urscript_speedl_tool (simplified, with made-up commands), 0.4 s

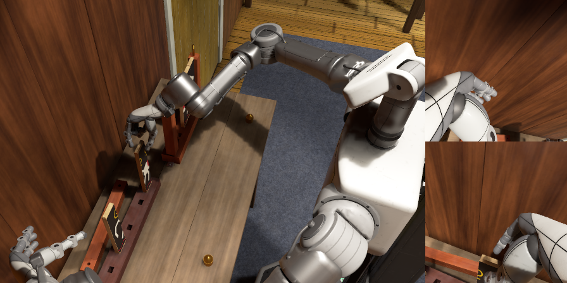R -222 1035 827, -14 91 -39, -96 -4 27, 19, tips 15 26 134, 16 76 135, 7 47 80, -11 43 71. L -326 817 417, 25 40 88, 95 -29 -13, 104, tips 9 10 133, 25 -112 135, 7 -113 135, -11 -113 131. Base. Camera 1305, 0 78 63, 100 0 0

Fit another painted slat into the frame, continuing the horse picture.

right: speedl(in_tool([-0.011, -0.002, 0.025, 0.00, 0.00, 0.00]), a=5)
right: rq_move(208)
right: set_thumb([0.000, 0.000, 0.000])
right: set_index([0.000, 0.000, 0.000])
right: set_middle([0.000, 0.000, 0.000])
right: set_ring([0.000, 0.000, 0.000])
left: speedl(in_tool([0.001, 0.000, 0.001, 0.00, 0.00, 0.00]), a=5)
left: rq_move(0)
left: set_thumb([0.000, 0.000, 0.000])
left: set_index([0.000, 0.000, 0.000])
left: set_middle([0.000, 0.000, 0.000])
left: set_ring([0.000, 0.000, 0.000])
set_base([0.000, 0.000, 0.000])
